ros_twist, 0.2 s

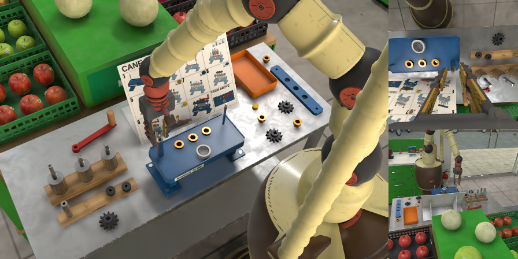R 489 240 209, 1 0 -100, 4 100 0, 34. Base. Camera -171 591 1233, 48 -36 -80, -56 -83 3

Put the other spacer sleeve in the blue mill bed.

twist: {linear: {x: 0.003, y: 0.131, z: 0.148}, angular: {x: 0.00, y: 0.00, z: 0.00}}
gripper: {position: 0.034}
cmd_vel: {linear: {x: 0.000, y: 0.000}, angular: {z: 0.00}}
